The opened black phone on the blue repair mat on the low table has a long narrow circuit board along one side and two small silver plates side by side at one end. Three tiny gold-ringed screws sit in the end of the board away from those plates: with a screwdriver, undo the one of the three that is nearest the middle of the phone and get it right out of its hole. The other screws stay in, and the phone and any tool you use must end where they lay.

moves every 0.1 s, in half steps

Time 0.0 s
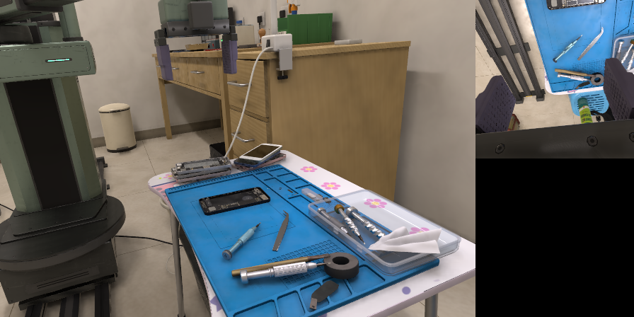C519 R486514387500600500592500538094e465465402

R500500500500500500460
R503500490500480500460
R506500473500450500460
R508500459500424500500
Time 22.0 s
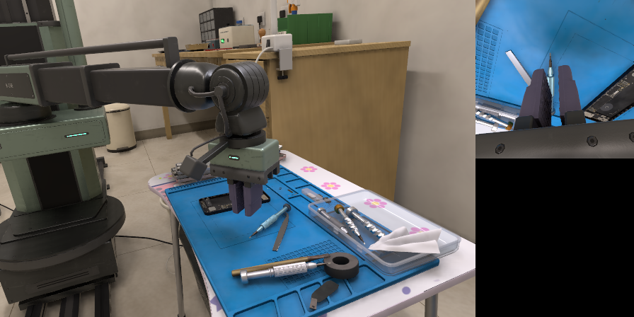C519 R502566369500600500415500552012e482517384

hold
hold
R507500505500526500510
R511500511500554500500
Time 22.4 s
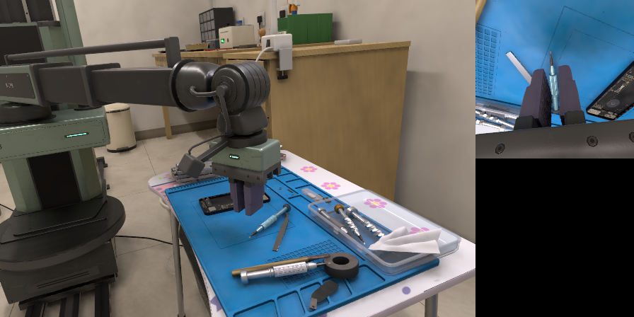C519 R503566370500600500423500564012e482517384

R513500515500568500500
R516500517500576500500
R518500518500582500500
R520500518500588500500
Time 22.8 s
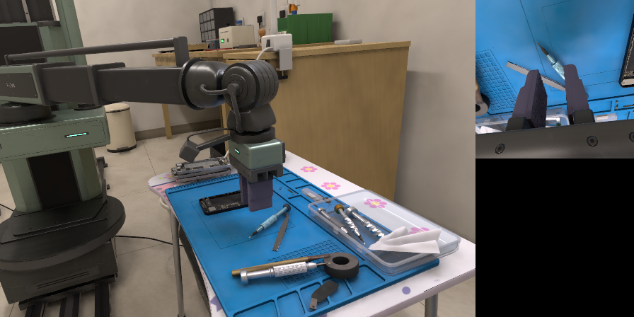C519 R506566373500600500473500596022e485517387

R520500520500594500500
R520500520500598500500
R520498520500600500500
R522500520500600500500
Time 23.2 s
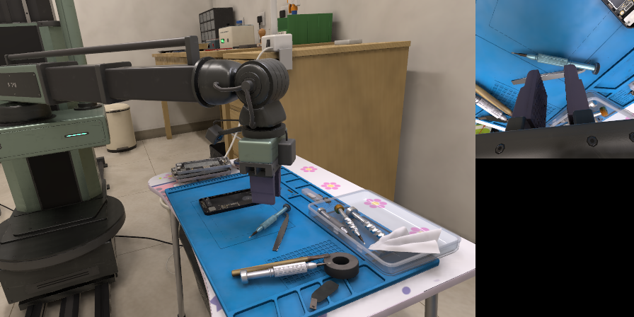C519 R511566378500600500547500588022e489517391

R522500522500602500500
R522500522500602500500
R522498520500602500500
R520500520500600498500
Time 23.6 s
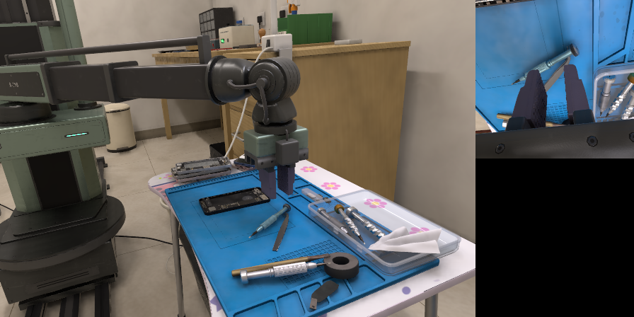C519 R516566383500600500596501529022e494517395

R520500520500594498500
R518500518500590500500
R518500518500586500500
R518500516500578500500
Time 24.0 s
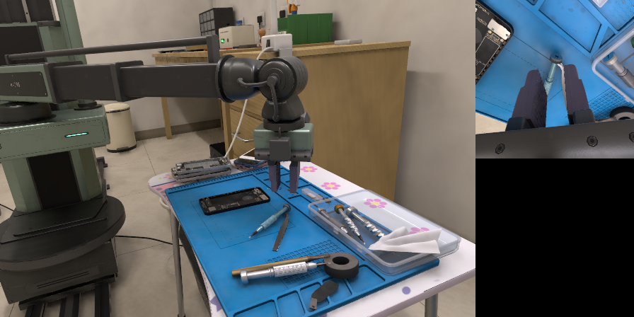C519 R520566387500600500593500462022e498517399

R515500515500570500500
R511500513500560498500
R507500507500536498500
hold
